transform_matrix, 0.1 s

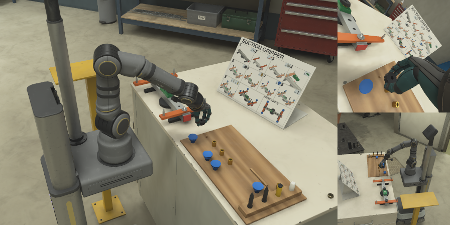R 414 -48 1018, 0 -1 -100, 94 35 0, 24, tips 13 20 104, 20 57 105, 6 57 105. Base. Camera -215 -1050 1885, 35 74 -57, 90 -43 1
matrix: -0.351 0.936 -0.003 0.414 0.936 0.351 -0.007 -0.048 -0.005 -0.005 -1.000 1.018; gripper: 0.024; thumb: 0.013 0.020 0.104; index: 0.020 0.057 0.105; middle: 0.006 0.057 0.105
base: 0.000 0.000 0.000

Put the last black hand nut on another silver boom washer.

matrix: -0.359 0.933 0.002 0.421 0.933 0.359 0.001 0.019 0.000 0.002 -1.000 1.022; gripper: 0.010; thumb: 0.015 0.036 0.100; index: 0.019 0.048 0.103; middle: 0.005 0.048 0.102
